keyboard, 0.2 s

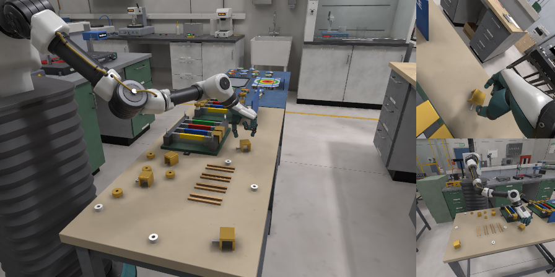R 132 461 1008, 0 100 0, 99 0 12, 30, tips 15 15 124, 15 78 126, 6 43 74, -10 40 66, -21 39 59. Base. Camera 1381, -1 43 90, 100 1 0

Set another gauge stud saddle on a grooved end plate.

> d2 f5 s2
